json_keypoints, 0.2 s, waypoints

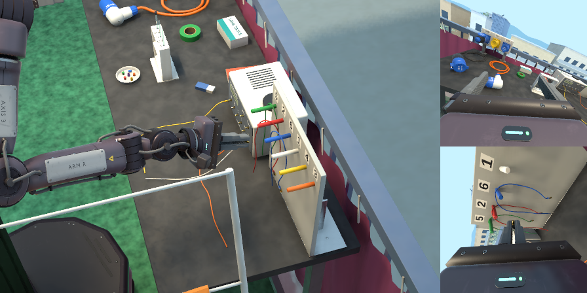R 463 -430 1038, 91 -20 -35, -40 -30 -87, 5. L 377 397 997, 96 -26 -7, -23 -93 29, 110. Base. Camera -139 -1261 2186, 36 55 -75, 83 -56 -2
{"right": {"points": [353.3, -406.1, 1080.6, 468.0, -426.0, 1049.1, 458.1, -433.6, 1027.5]}, "left": {"points": [261.8, 428.3, 1005.4, 362.0, 336.3, 1015.6, 392.4, 457.0, 978.0]}, "base": [0.0, 0.0, 0.000]}

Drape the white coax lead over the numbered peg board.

{"right": {"points": [334.5, -441.0, 1090.8, 449.3, -473.7, 1074.8, 444.0, -476.8, 1055.8]}, "left": {"points": [261.8, 428.3, 1005.1, 362.1, 336.2, 1015.3, 392.5, 456.9, 977.8]}, "base": [-0.4, -0.4, 0.000]}
